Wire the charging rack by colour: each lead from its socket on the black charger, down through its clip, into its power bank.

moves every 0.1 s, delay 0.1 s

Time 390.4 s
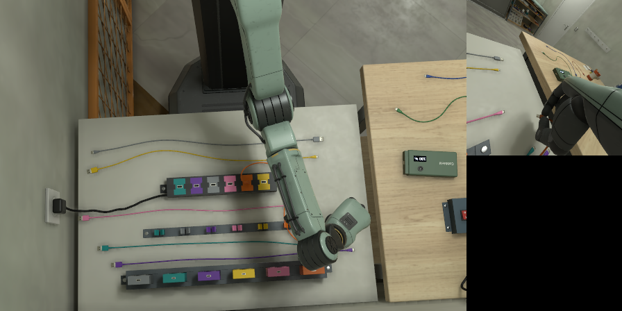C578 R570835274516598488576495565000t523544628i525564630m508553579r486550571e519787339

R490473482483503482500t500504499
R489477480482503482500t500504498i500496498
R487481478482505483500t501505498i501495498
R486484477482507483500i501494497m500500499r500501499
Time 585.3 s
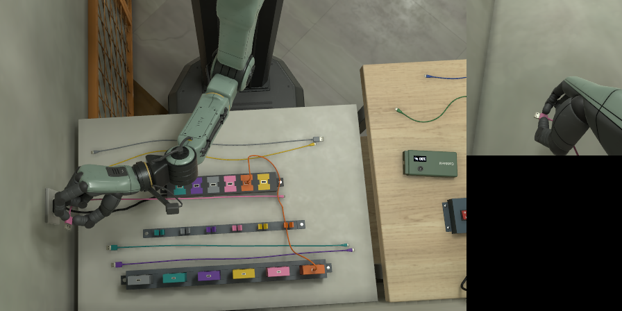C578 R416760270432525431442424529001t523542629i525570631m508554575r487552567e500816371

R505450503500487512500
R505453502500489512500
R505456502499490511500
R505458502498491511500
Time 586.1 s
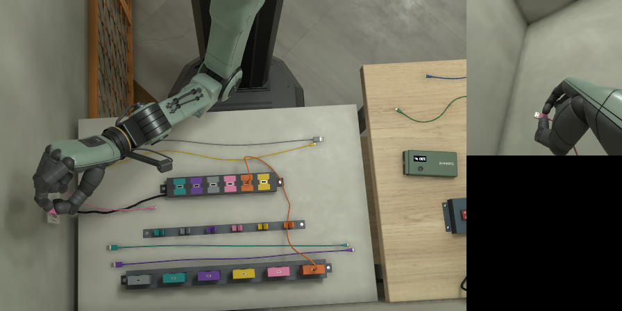C578 R421720271451504413463409517001t523542629i525570631m508554575r487552567e489813363

R503462501498493507500t501508497i501493496
R503464501499492507500t501505498i501495498
R503466502500491507500i501496498
R504467504500491507500t501504498m500500501r500499501
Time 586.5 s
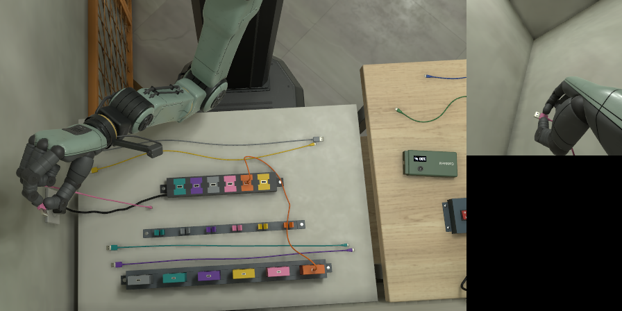C578 R422703271461498408471405514001t523542629i524570631m508554575r487552567e479808355

R505469507500491508500
R507470510501490509500
R507472511501490509500
R507478511501491508500t500505498
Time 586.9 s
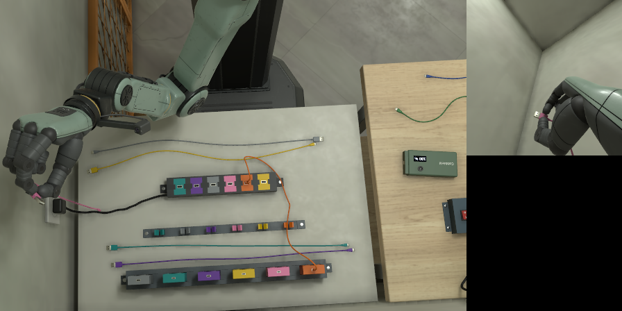C578 R426690275475495403482402509001t524542629i525570631m508554576r487551568e466802351

R506485510501493506500
R504492506501496503500t500504498
R502498501500498501500
hold
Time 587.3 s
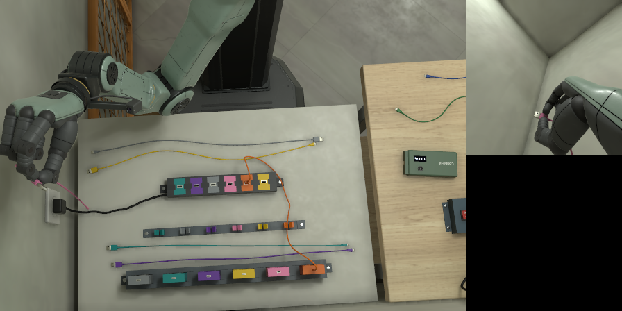C578 R428686278482495402487401507001t524542629i525570631m508554576r487551568e461800351

hold
hold
hold
hold
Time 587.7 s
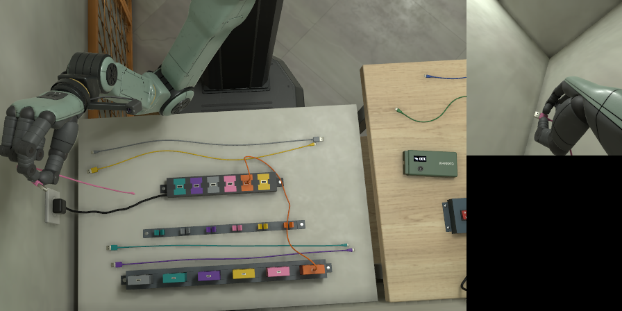C578 R428686277482495402487401507001t524542629i525570631m508554576r487551568e461800351

B498500500
B489500500
R500499501 B477500500
B465500500
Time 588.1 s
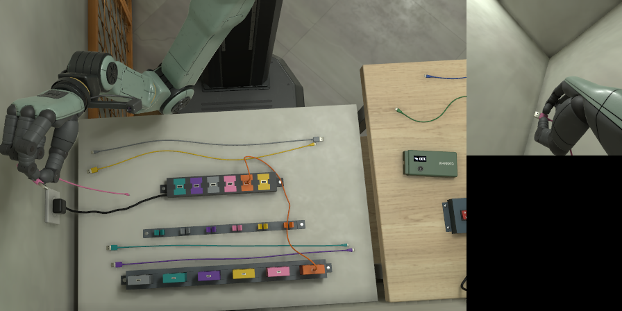C578 R428687280482496402487401507001t524542629i525570631m508554576r487551568e461800356

B456500500
B450500499
B447500499
B448500500
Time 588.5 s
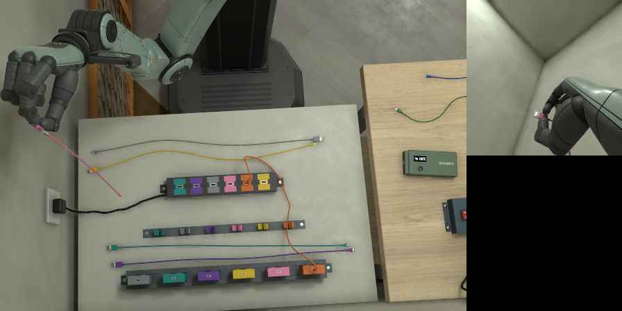C578 R426686307482495402487401507001t524542629i525570631m508554576r487551568e460800377

B452500500
B459500500
B469500500
B481500500
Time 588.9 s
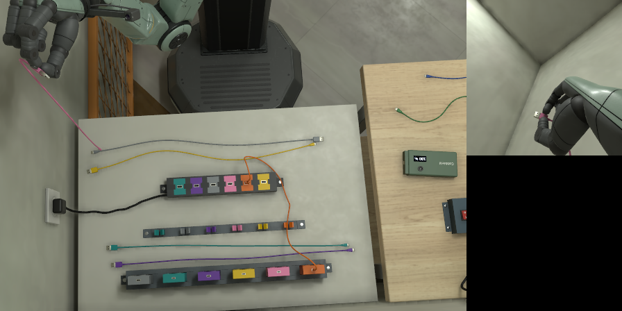C578 R425685323482495402487401508001t524542629i525570631m508554576r487551568e459800395

hold
hold
hold
hold
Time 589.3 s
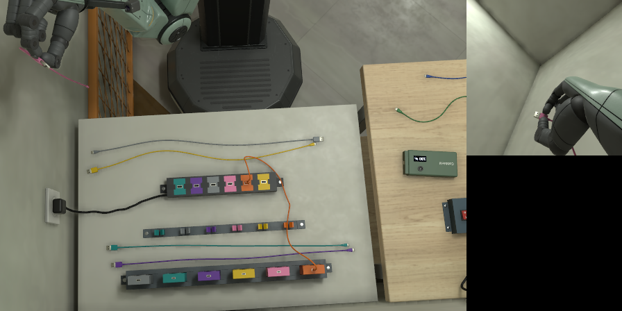C578 R425686323482495402487401507001t524542629i525570631m508554576r487551568e459800397

hold
hold
hold
hold
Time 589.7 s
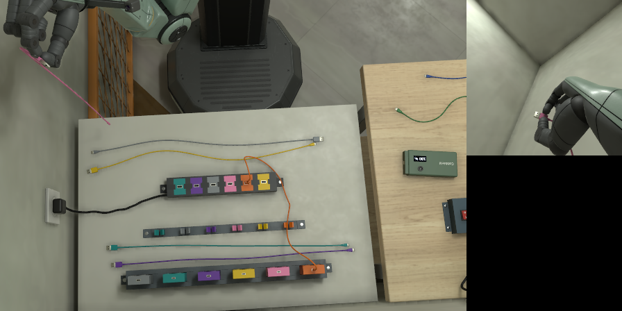C578 R425686324482495402487401507001t524542629i525570631m508554576r487551568e459800397

hold
hold
hold
hold
